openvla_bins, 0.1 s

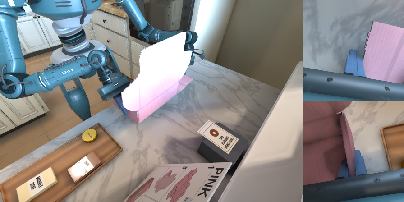R -96 34 578, 42 86 28, -69 50 -52, 9. L 170 -127 828, -10 91 41, -68 24 -69, 0. Base. Camera 511, 1 -72 -69

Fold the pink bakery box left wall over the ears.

128 128 128 128 128 128 0 128 128 128 128 128 128 1 127 120 128
